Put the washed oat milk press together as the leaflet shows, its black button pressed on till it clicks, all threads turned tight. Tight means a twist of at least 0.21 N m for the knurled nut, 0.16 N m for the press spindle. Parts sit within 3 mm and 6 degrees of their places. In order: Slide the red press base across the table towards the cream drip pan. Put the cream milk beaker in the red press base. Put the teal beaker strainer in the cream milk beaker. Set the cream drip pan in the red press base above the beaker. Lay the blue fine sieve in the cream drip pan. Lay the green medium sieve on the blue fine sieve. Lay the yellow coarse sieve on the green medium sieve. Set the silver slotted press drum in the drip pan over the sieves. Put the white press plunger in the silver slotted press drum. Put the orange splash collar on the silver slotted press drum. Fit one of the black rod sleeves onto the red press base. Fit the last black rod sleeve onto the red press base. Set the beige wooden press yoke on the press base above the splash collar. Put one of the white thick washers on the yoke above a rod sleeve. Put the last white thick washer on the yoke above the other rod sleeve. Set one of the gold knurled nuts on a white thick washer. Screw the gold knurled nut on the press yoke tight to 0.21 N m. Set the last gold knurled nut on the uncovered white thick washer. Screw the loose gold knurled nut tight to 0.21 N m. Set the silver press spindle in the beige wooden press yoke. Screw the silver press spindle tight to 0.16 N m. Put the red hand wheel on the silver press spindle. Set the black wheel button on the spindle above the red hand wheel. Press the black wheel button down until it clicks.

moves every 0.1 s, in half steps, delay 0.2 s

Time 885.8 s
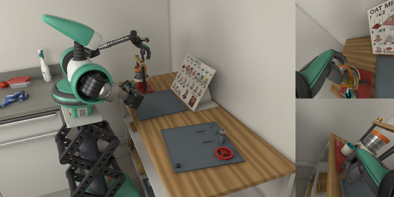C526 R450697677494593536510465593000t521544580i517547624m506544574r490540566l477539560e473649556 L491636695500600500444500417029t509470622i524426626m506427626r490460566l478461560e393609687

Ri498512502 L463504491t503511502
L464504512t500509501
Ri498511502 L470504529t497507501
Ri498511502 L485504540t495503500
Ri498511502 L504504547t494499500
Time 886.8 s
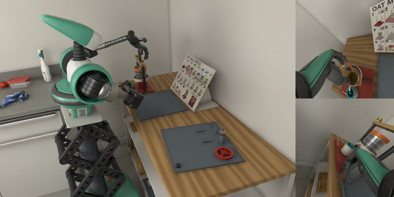C526 R449697677495593535510465593000t521544580i517549625m506544574r490540566l477539560e473649556 L487637697500600500444500417045t506486624i524426626m506427626r490460566l478461560e389610687

R499530503i498514503 L501504453t516499501
R501528502i498515503 L476504467t511507502
R501528502 L462506489t506509502
L464504512t501509501
L472504530t498507501
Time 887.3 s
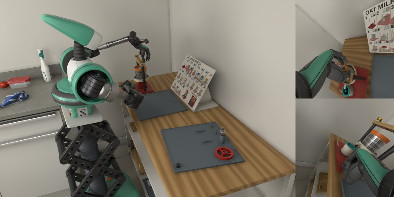C526 R449697677494593536510465593000t521544580i517550625m506544574r490540566l477539560e472649556 L488637689500600501444501417032t520473624i524426626m506427626r490460566l478461560e393609687

R502530504 L486504542t495504500
L502504547t493500500
Ri498513502 L521504545t492494499
L542504534t493488499
L552504511t498483499
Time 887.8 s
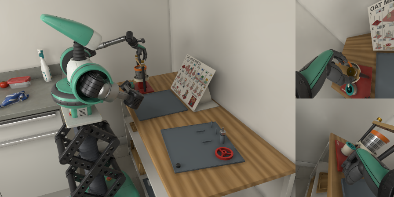C526 R449697676495593536510465593000t521544580i517551625m506544574r490540566l477539560e472649556 L483637695500600500444500417051t518492625i524426626m506427626r490460566l478461560e386609687

L546504481t506483500
R500530504 L526504461t512487500
L503504454t517496501
L478504466t512505502
R502528504 L464504488t507510502
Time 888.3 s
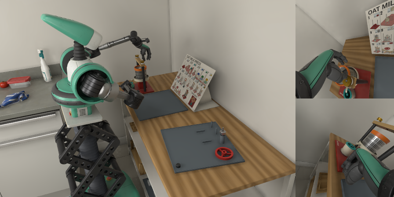C526 R449697677494593536510465593000t521544580i517549625m506544574r490540566l477539560e473649556 L491637692500600500444500417025t511467622i524426626m506427626r490460566l478461560e394610686

R502528504 L464504512t502511502
L470504531t498509502
R502530504 L483504543t494507501
L498506554t492502500
L506506552t491496500
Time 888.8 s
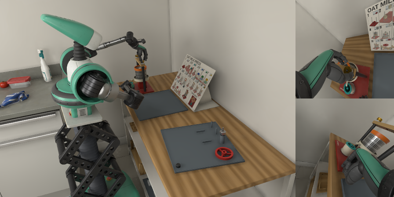C526 R449697676494593536510465593000t521544580i517551625m506544574r490540566l477539560e472649556 L483637691500600500444500417042t525483625i524426626m506427626r490460566l478461560e388610687

L504506542t491489499
Ri498512502 L494504516t496486499
L481504482t499491499e478490501
L483502457t501498500
L505502449t502501500
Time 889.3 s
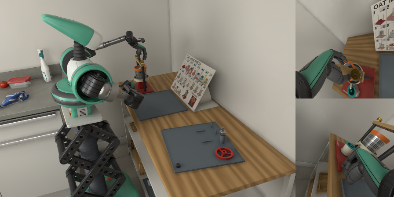C526 R449697677494593536510465593000t521544580i517550625m506544574r490540566l477539560e472649556 L482637697500600500444500417039t513480624i524426626m506427626r490460566l478461560e385610687

L523504459
L519504480
L508504498
hold
hold
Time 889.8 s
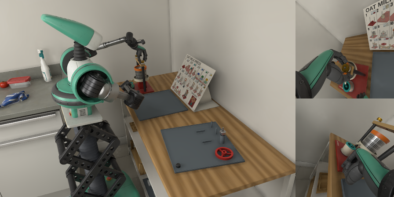C526 R449697677494593536510465593000t521544580i517550625m506544574r490540566l477539560e472649556 L483637687500600501444501417038t515480624i524426626m506427626r490460566l478461560e387609687

hold
hold
L502506510
L501508513
L501508513
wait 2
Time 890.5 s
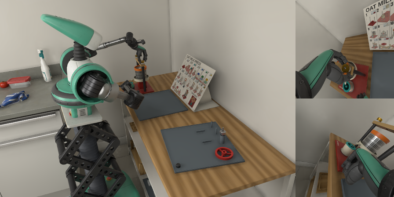C526 R449697677494593536510465593000t521544580i517550625m506544574r490540566l477539560e473649556 L483637687500600500444500417038t515480624i524426626m506427626r490460566l478461560e388609687

hold
L507504515
L508504523
L500504533
L492504541
L498504549t499495500
